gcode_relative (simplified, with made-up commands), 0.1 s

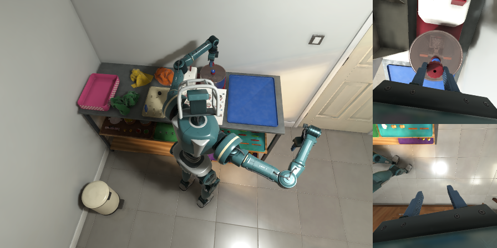R 409 -485 283, -1 0 -100, 76 -65 -1, 60. L 583 378 300, -2 0 -100, 86 52 -2, 38. Base. Camera -463 -465 1578, 35 40 -85, 71 -71 -4

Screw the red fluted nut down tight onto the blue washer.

T2 G91 G1 X1.7 Y-0.7 Z0.1 A0.0 B0.0 C0.0 S0.3
